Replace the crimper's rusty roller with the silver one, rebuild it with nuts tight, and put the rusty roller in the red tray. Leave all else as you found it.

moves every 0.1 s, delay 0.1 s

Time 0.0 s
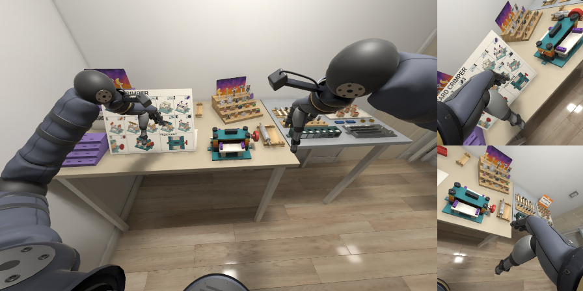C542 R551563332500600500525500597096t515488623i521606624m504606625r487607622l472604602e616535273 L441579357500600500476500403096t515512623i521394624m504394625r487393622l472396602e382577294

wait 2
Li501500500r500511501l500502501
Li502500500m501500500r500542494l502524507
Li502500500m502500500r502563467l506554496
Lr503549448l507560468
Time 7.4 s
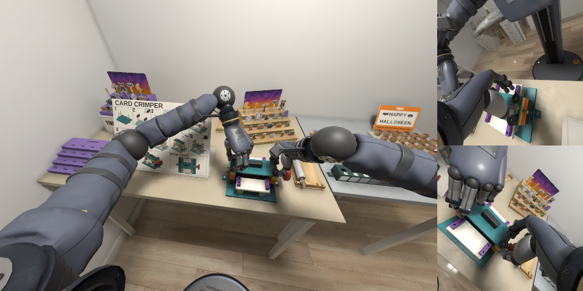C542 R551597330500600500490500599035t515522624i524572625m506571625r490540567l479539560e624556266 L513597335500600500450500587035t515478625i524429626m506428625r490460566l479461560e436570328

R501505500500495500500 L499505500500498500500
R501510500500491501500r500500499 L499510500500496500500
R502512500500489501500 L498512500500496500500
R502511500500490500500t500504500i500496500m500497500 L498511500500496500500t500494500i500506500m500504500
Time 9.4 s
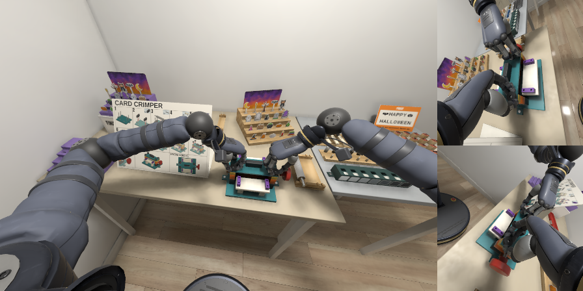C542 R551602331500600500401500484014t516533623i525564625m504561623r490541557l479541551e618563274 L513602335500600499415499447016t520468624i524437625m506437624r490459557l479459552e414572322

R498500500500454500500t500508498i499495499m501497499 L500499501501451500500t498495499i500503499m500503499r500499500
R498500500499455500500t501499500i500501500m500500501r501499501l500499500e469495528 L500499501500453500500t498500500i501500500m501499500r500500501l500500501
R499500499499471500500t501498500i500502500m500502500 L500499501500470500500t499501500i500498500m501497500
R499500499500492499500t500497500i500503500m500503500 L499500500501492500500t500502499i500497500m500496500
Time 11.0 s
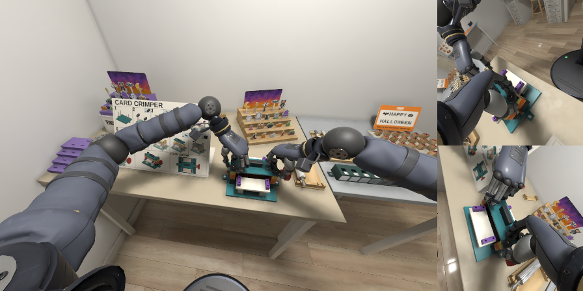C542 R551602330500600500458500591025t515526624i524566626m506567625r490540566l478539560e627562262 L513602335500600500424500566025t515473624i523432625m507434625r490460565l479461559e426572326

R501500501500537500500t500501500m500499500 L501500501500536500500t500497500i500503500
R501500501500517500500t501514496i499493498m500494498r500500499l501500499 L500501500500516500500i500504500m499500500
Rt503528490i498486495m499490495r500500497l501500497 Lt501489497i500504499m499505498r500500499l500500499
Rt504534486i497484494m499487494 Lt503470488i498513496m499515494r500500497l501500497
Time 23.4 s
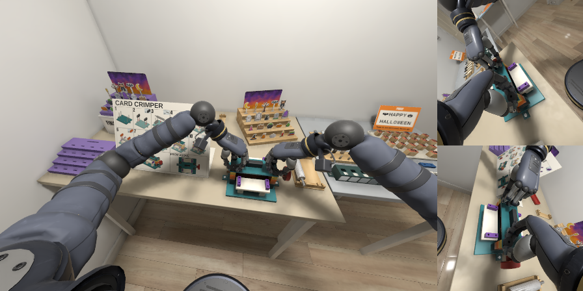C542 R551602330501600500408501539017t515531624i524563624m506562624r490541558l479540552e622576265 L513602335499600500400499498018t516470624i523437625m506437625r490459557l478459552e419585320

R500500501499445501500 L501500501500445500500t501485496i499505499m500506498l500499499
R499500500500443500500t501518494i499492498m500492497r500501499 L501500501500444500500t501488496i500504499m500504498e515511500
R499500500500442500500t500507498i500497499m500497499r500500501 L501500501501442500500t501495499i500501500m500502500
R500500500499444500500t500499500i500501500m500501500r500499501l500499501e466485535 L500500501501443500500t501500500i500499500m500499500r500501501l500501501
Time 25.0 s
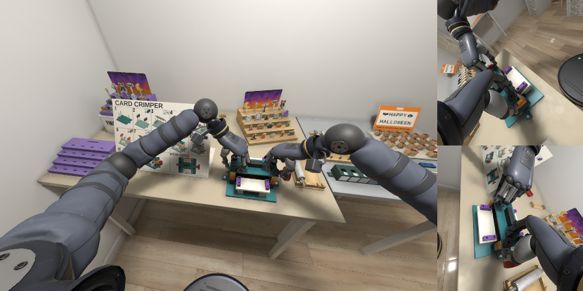C542 R550602330500600500443500582028t515525624i524568626m506568625r490541564l479539559e623578262 L513602335500600500415500552029t515476624i524432625m507431625r490460565l478461558e429585323

R500499501500552500500m500495500 L500500500500552500500i500504500m500504500r500500501e537482513
R500499501501534500500t500503500 L500500501500532500500t500497500i500503500m500503500
R500499500500509500500t501507499i499497499m500497499r500500499l500500499 L500499500500507500500t500497500e504492503
R499500500499479499500t502517495i498493497m500494497r500500497l501500498 L499500500501479500500i500501500
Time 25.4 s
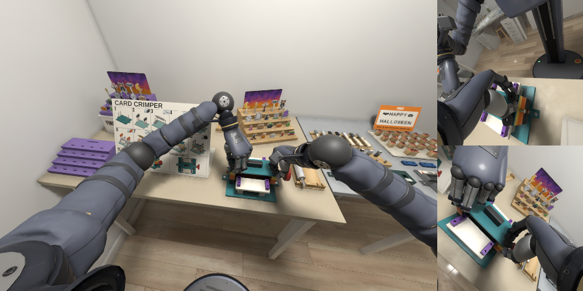C542 R550602330499600500488500599020t514528624i524563626m506563625r490541566l479539559e618583266 L513602335500600499448500585021t515472624i524436625m507436625r490460566l479461560e438579326

R499500500499457499500t502520493i498491496m500492496l501500497 L499500500501457500500t501492498i499503499m499503499r500500497l500500498
R500500500500449500500i499491497r500500497 L499500500500449500500t501489497i499505498m499504498e463515487
R500499501500448501500t502521493i499489496m500492497r499500497l501500497 L499500500500448499500t502488496i499506498m500505498r500500497l501500497
R500499500500447501500 L500500499500447499500t503486496i499507498m500506498r500500497
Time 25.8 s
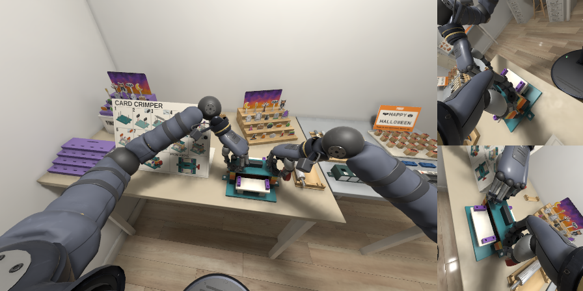C542 R551602330500600499427501568017t515530623i524563625m506561624r490540562l479539556e621581262 L513602336499600500405499531018t514470623i523436625m506437624r490460563l479461557e423584321

R499499500501445500500t502523492i498487496m500491497r500500497l500500498 L500499499500446500500t503484495i499508498m500506498l501499498e483513489
R499499500501444500500t501521493l500500498 L500499499500444500500t504480493i499510497m499508497r500500497l500500498e497516492
R500499500500444500500t501519494i498489497m499493497r500501497l500501498 L501500499500443500500i498511496r500500497l500500498
R500499500500443500500t500512497i499493498m499496498r500500499l500500499 L501499500500443500500t503488496i499506498m500505498r500500499l500500499
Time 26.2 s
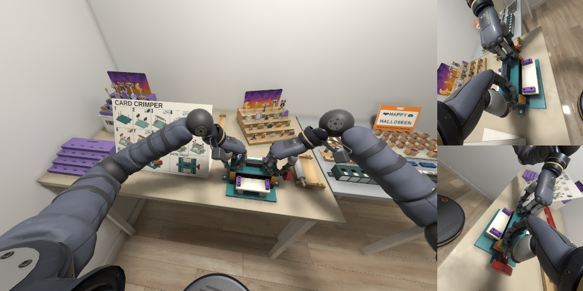C542 R550602331500600500400500491017t515530624i524563625m506561624r490541559l479539553e614579274 L513602335499600499413499451016t514469623i524437625m506438624r491460560l479460555e420589318

R500500499500441500500t500502500i500499500m500499500r500500501l500500501e470478536 L501499500501442500500t500498500i500501500m501500500r500500501l500500501
R500499500500450500500t500499500i500501500m501501500e477467530 L501499500501450500500t500501500i500499500m501498500
R501499500500473499500t500498500i500503500m501503500 L501499500501472500500t500502500i500497500m500497500r500500501
R501500499500501499500t500497499i500503499m500504499 L501500500500501501500t501503500i500495500m500496500r500500501
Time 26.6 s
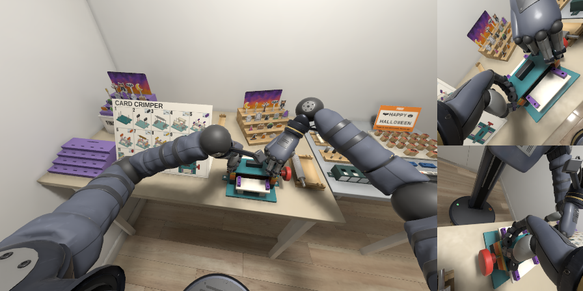C542 R550602331500600500427500431021t516528624i524565626m507563625r490540560l479539554e604570285 L513602335501600500463501407021t512472624i523435625m506436624r491460561l479460555e432590320

R501501499500531499500t500496500i500503500m500504500e522504481 L501500499500532502500i500497500
R501500499500551500500i500503500m500504500r500500502l500500502 L500500499500551501500
R501500499500557500500m500504501r500500503l500500503 L499500500500556500500t501501500i500499500m500498500r500500501l500500501
R500500500500557500500i500501500r500500504l500500504 L499500500500556499500t501501500r500500502l500500502
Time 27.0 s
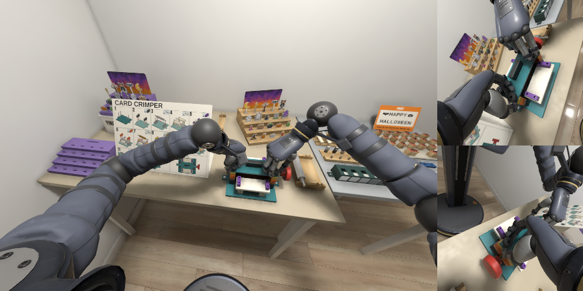C542 R551602331501600500401501487029t515525624i524569625m507568624r490540562l478539556e616572274 L513602335499600500415499447027t514474624i524432625m506433624r491460562l479460556e420588319

R500500500500554501500i500501500r500500502 L500499501500555499500t501502501i500498501m500498501e497497500
R500499500500552501500r500500502 L500499501499553500500r500500502l500500502
R500500499501551500500r500500502l500500501e513500480 L500500500499551500500r499500502
R499500499501550500500e503513490 L500500500500550499500l500500502
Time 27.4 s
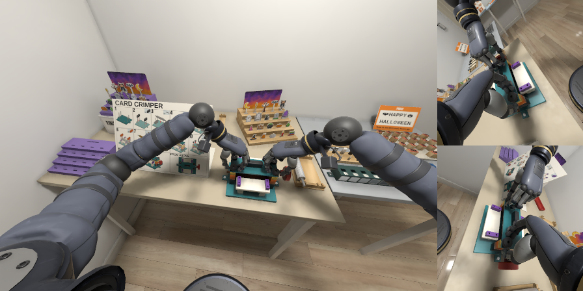C542 R551602330501600500422501562030t515524624i524569625m507569625r490540565l478539559e624572262 L513602335499600500403499524031t514476625i524430626m507431625r490460564l478460558e423586320

R499500500500551501500t500504500i500495500m500496500e490530501 L500500500500551499500t501494500i500506500m500505500r500500502
R500500500500554500500e481529513 L500500500500553500500
R500499501500545500500t499504500i500495500m500495500 L501500500500545500500t500497500i500503500m500502500e531480512
R500499501501524500500t500499500i499500500m499500500 L501499500500523500500t500493498i500504499m500503499r500500499l501500499
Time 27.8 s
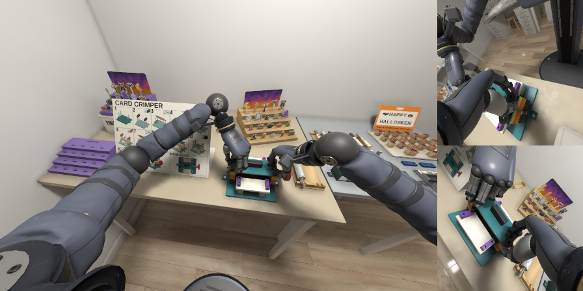C542 R550602330499600500484500599023t515527624i524565625m507565625r490540566l478539559e619582265 L513602335500600499445501584022t516472625i524435626m506435625r490460566l478460560e437580326

Rt500506498i499498499m500498499r500500499l501500500 L500499500500506500500t501483495i499507497m499507497r500500497l501500498
Rt502515496i499494498m500495498r500500497l501501498 Lt502477492i499510496m499510496l501500497
Rt502523493i499490497m500491496 Lt501482495i499507498m500507498r500500497
R500500500499489500500t503524492i499490497m499491496r500500497l501500497 L500500500501489500500t501480493i499508498m500508497r500500497l500500498
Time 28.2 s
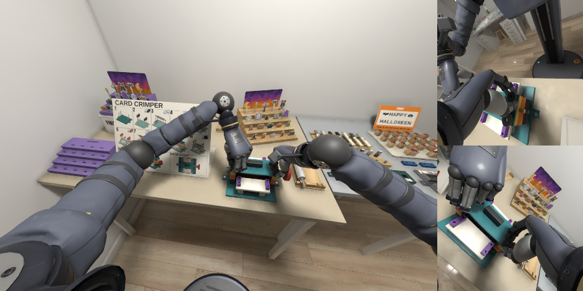C542 R551602330500600500490500600018t515529624i523562624m506562624r490540563l479540557e618582266 L513602335500600499450501587017t516470624i524438624m506437625r490460563l479460557e439579326

R500500500499467500500i499490497m499491497r500500497l500500498 L500500500501467500500t501478492i498509497m500509496r500500497l500500498
R499500500500451500500t502523492l500500498e519477484 L500500500500451500500t501480493i498508497m499508496r500500497l500500498
R500500500500447500500i498489497r499500497l500500498e515473491 L500500500500448500500t501483494i499507498m500507497r500500497l500499498
R500500501500449501500i498490497l500501498 L500500500500450500500t501484495m500506498l500499498
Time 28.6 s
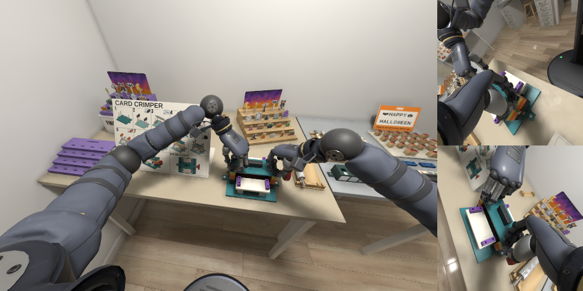C542 R551602330501600500434501575016t515531624i524562625m505562624r490540560l479540555e624575262 L513602336499600500409499541017t515469624i523437625m506437624r491460559l479460554e425582323

R500500501500450501500t502520493i498491497r500501497l500501498 L501500500500450500500t501483495r500499498l500499498
R500500501500449501500t501519494m500493497l500501498 L501500500500449500500l500499498e489515490
R500500501500447500500t501517495i498493498m500494498r500501498l500501498 L500500500500447499500t502484495i499506499r499499498e501520492
R500500501500445500500t500515495m501495498 L500500501500445500500t502486496i499505499r499499499l500499499
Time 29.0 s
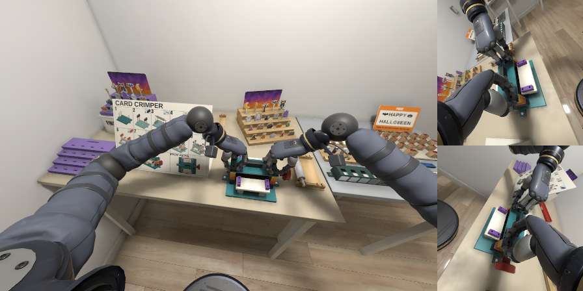C542 R551602330500600500400500507017t516530624i524562625m505562624r490541557l478541552e618575270 L513602335500600500406500466017t514470624i524438625m506436625r490459557l478459552e419587318

R500500500500443500500t500508498i499496499m500497499 L500500501500443500500t501493498i499502499m500503499
R500500500500442500500t499500500i500499500m500499500r500500501l500499501e465487537 L501500501500442500500t501500500i500500499m500501500r501500501l500501501
R500500500499454499500t500499500i501501500m499501500e473481528 L500500501500454500500t500501500i500499500m500499500r501501501l500501501
R500500500499477499500t499498500i500502500m500503500 L500500500500477501500t500502500i500497500m500497500
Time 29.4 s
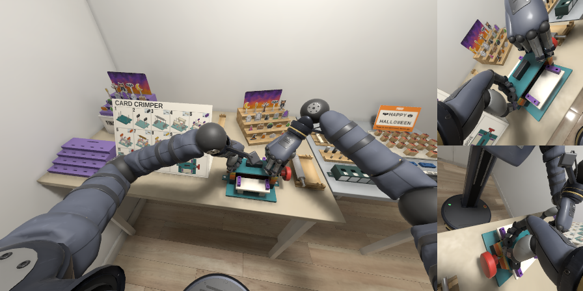C542 R550602330499600500425499434020t516528624i524564625m505563625r490541558l478541552e605570284 L513602335501600500458501409020t514472624i524437625m507436625r491459557l478459552e430589321

R500500500500507499500t499497500i500503500m500504500 L500500500500507502500t500503500i500496500m500496500
R501500500500537499500t499497500i500503500e525505478 L500501500500536502500t501504500i500495500m500496500r500500502l501500501
R501500499500553499500m500502500 L499501499499553501500r499500504l500500503
R500500499500557500500 L499500499499557500500i500497501r500501504l501502505
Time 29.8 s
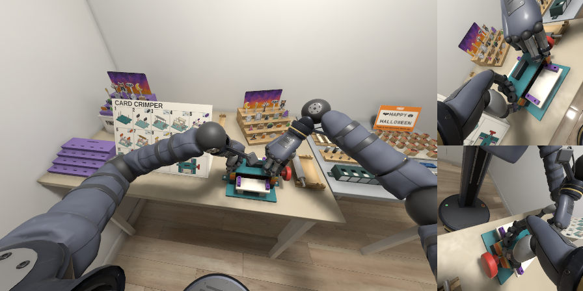C542 R550602330501600500404501470027t516525624i524567625m505567625r490541558l478541553e613571277 L513602335499600500425499434029t515476624i524432625m507431625r491460560l478459554e422587319

R500500500501556500500t500499500i500502500m500502500r500499504l501499503 L499499500500556499500m500499500r500500505
R501500500500554500500m501502500l501499504 L500499501500554499500l500500502
R500500499500552501500i500502500l500499502 L500500501499552499500r499499503l500500502
R500500499501550501500r500500502l500500502 L500500501499550499500
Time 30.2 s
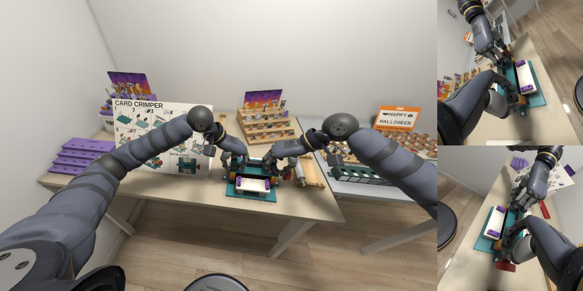C542 R551602330501600499413501550029t515525624i524569625m506569625r490540562l478539556e624571264 L513602335499600500400499509031t515476624i524430626m507430625r490460565l478460558e420585320

R499500499501548500500i500499500r500500504l500500504e503510491 L500500500500548500500t500499500i500502500l500501502
R499500500500550500500t500504500i500495500m500496500r500500504e488531504 L500499500500551500500t500495500i500506500m500504500r500500501
R500500501500555500500l501500502e477537516 L500500500500555500500
R501499501500543500500t499504500i500496500 L500500501500543500500t500495500m500504500e531485510
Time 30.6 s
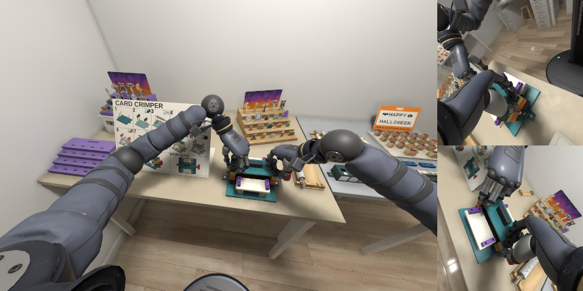C542 R550602330500600500472500596024t515527624i524566625m506566625r490540566l478539560e620581264 L513602335500600500436500576024t515473624i524435626m507433625r490460566l478461560e435581325

R500499501501520500500t499500500i500499500m500501500 L500500501500519500500t500498499i499502499m500501500
R499500500500491500500t501507498i499497499m500499499r500500499l500500499 L500500500500490500500t501490497i499506498m500503498r500500498l501499498e488494500
R499501499499465499500t502517495i499493498m500494498r500500497l500500497 L499500499501464500500t501484495i498510497m499506497r500500497
R500500500499451499500t503525491i498490496m499490496 L499499500501451500500t502483495i499508498r500500497l501499497
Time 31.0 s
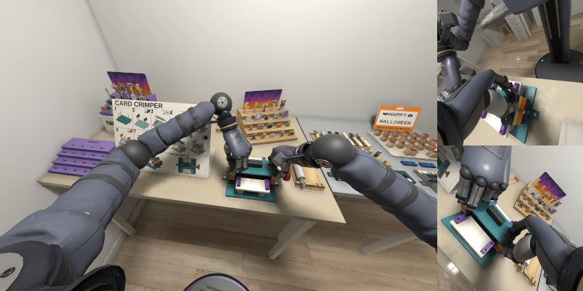C542 R550602330500600500465500594019t515529624i523563625m506564624r490540565l479539558e620582263 L513602336499600500430499571018t514470624i524437625m506437623r490460564l479460558e431579325

R500499500500449500500t502523492i499490496r500500497l501500497e510483494 L500499499500449500500t504482494i498509497m500505498r500500497e464511487
R500499501500450501500i499488496m500492497r500500497 L500499500500450499500t505480493i498511496m500506498r500500497l500500498
R500498501500449501500r500500497l501501498 L500500499500449499500t505479493i498512496m500507498r500500497l500500498e476507489
R500498501500447501500r500500497l500500498 L501500499500448500500t505479492r500500497l500500498e493519490
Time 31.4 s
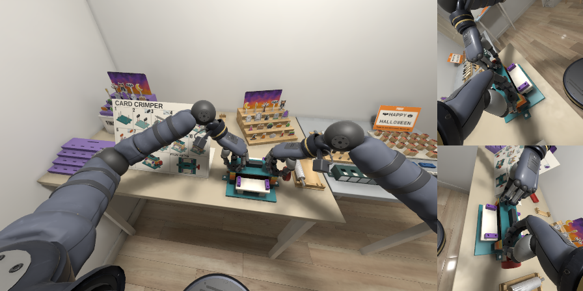C542 R551602330501600500410501543017t516530623i524563625m506562623r490540561l479540555e621577265 L513602336499600500400499502017t513469623i523437625m506437623r490460561l479460555e418582320

R499499501500445501500r500500497l500500498 L501499500500446500500t505477492i498514496m500508497l500499498e507524493
R499499500500444500500t501520494i498489497m499493498l500500498 L501499500500444500500t505479493i498512496r500500498
R500499500500442500500t500509498i499495499m500497499r500501500l500501500 L501500500500442500500t502490498i499505499m500503499r500500499
R500499500499442500500t500499500i500501500m500501500r500500502l500500501e465484537 L501500500501442500500t500500499i500499500m500499500r500500501l500501501
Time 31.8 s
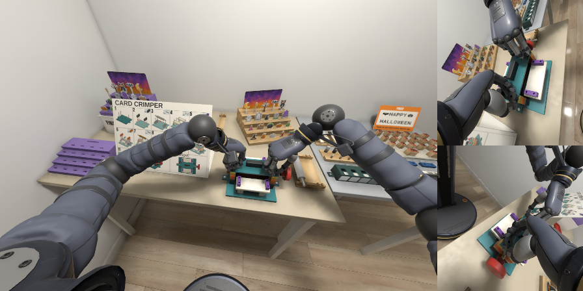C542 R551602331500600501408500462018t516530624i525564625m506562624r491540558l479540553e610576279 L513602336500600499432499427017t513470624i523437625m506438624r490460559l478459553e424589319

R499499500499458500500t500498500i500501500m500502500 L501499500501458500500t500501500i500498500m500498500
Rt499497500i500503500m500503500 Lt501502500i500496500m500497500
R501500499500514499500t499497500i500503500m500504500 L500500499500514501500t501502500i500496500m500496500
R501500499500541499500m500502500e527506476 L500500499500541502500i500497500m500498500
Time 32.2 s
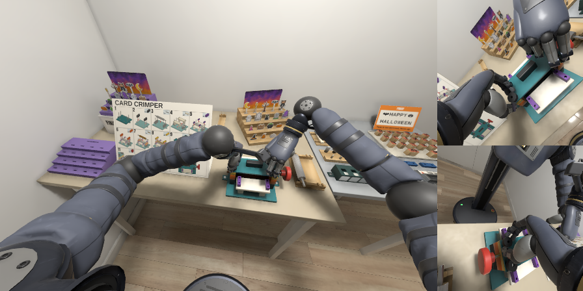C542 R550602330500600501421500439024t516527624i525567625m506566624r491540560l479540554e605573283 L513602335501600500453500412024t513473624i523434625m506434624r490460560l478460554e429589320

R500500499499554499500t500498500m500502500r500500502l500500502 L500500499500554501500
R500499499499557500500t500498500i499501500m500502501l501499503 L500500500500557500500t501502500i500498500m500498501r500500502l501500502
R500500499500556501500i499501500m500503501e531501463 L499500501500556499500t502502500r500500504l500500503e489497497
R500500500501554501500t499499500i499501500r499500502l500499502 L499500501499554499500m500497501r500500504
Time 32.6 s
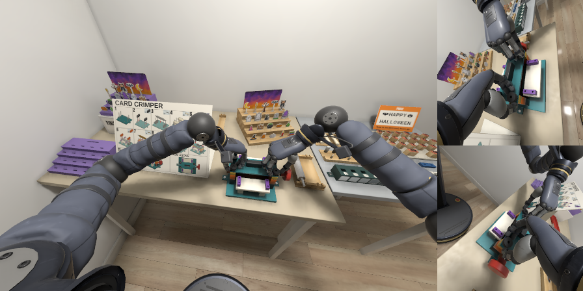C542 R551602331501600500401501516029t516525624i524569625m506568625r491540562l479539557e619575269 L513602335499600500403499474028t514475624i524431625m506432624r490460562l478460556e419587318

R500500499500552500500i500501500l500500502 L500500500499552500500t501501501r500500503l500500502
R500500499500550500500r500500502e510502484 L500499500500550500500r500500502
R500499500501549500500t500502500i500497500m500497500r500500503l500500502e497519495 L500500501500550499500t500498500i500503500m500502500r500500502l501501502
R499500500500552500500t500504500i500495500m500496500e485532506 L500500501500552499500t500494500i500505500m500504500
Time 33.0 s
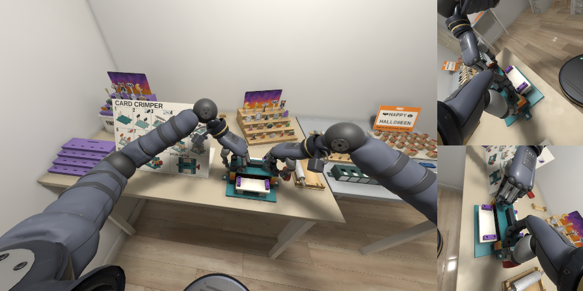C542 R551602330501600500440501580029t515525624i524569625m506569625r490540565l479539559e623577262 L513602335500600500413500549029t515476624i524431625m506431625r490460565l478461558e428585322

R500500500500554501500m500496500 L500500500500553500500e538482514
R500499501501538501500t500503500i500497500m500496500 L500500500500537500500i500503500m500504500e525482510
R500499500501515500500t500503500i500498500 L500499500500515500500t501495499i500503500m500502500r500500499
R499500500500503499500t501504499i500498499m500499499r500501499l500500499 Lt501486496i499507498m500505498r500500497l500499498
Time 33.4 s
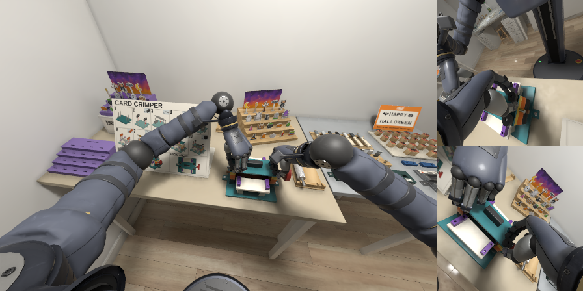C542 R550602330499600501490499599022t515527624i524564625m506564625r490540566l479539560e618583266 L513602335500600499450501587021t515471625i524436625m506435625r490460566l479461559e438579326

Rt502512497i499494498m500496498r500500497l501501498 Lt501483494i499508497m499507497l501500497
R500500500499498500500t502521493i498490497m500492496l501500497 L501500500500498500500t501483494i499508497m499508497r500500497l501500497
R500500500499480500500t503523492m499491496r500500497l501500497 L501500499501480500500t501483495i499508498r500500497l501500497
R500500500500458499500t503524492i499490497m499490496r500500497 L501500499501458500500t501480494i499510498m500509497r500500497
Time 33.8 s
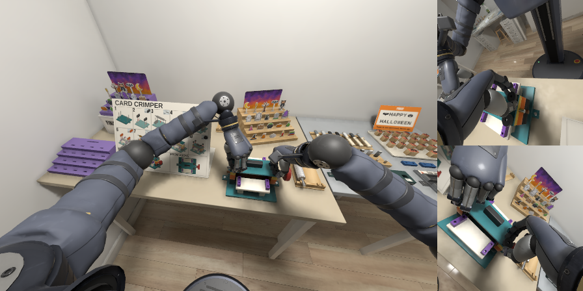C542 R550602330500600499478500598018t515529624i523562625m506562624r490540563l479539557e619583265 L513602335500600500440500580017t516470624i524438625m506437624r490460562l479461556e435580325

R499500500500449500500i499490497r500500497l501500498e517479487 L500500500500449500500t502477492i498510497m500510496r500500497l500500498
R500500500500449501500t502523492m500491497r500500497l500500498e512476495 L500500500500449500500t502478492i498509497m500509497r500500497l500500498
R500500501500450501500t502522492r500500497l500500498 L500500500500449499500t502483495i498506498m500506498l500500498
R500500501500448500500t501519493i498491497m500492497l500501498 L500500500500448499500t501488497i499504499m500504499r500499498l500499498e479508489
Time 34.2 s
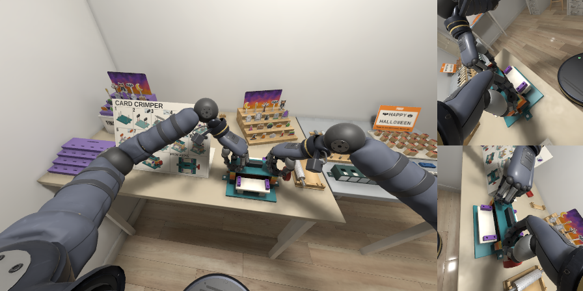C542 R550602330500600500417501555017t515530624i524562625m505562624r490540560l479539554e623576263 L513602335500600500401500515017t515470624i524438625m506437625r491460559l479461553e420582321

R500500501500446500500t501517495i498492498m500493498r500501498l500501498 L500501500500447500500t501490497i499503499m500503499e495517491
R500500501500446501500t500515495i499493498m500494498 L500501501500446500500t501493498i500502499m500503499r499499499l500499499
R500500500500446500500t500511497i499494499m500496499 L500500501500446500500t501496499i500501499m500502499
R500500500500444499500t499504499i500497499m500498499 L500501501500444500500t501498500i500501500m500501500r500499500
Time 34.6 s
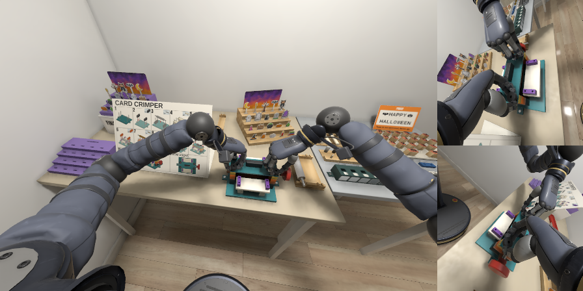C542 R550602331500600500402500478017t516530624i524562625m505562625r490540558l479540552e613575276 L513602335500600500420500440019t514470624i524437625m506436625r490459557l479459552e420587319

R500500500500444499500t500499500i500500499m500500499r500499501l500500501e466485535 L500500501500444500500t500501500i499500500m500499500r501500500l500501500
R500500500499463500500t500498500i500502500m500502500 L500500501500463500500t500502500i500498500m500498500
R500500500499488499500t499498500i500503500m500503500 L500500501500489500500t500503500i500497500m500497500
R500500499500519499500t499497500i500504500m500504500 L500500500500520501500t500503500i500496500m500496500
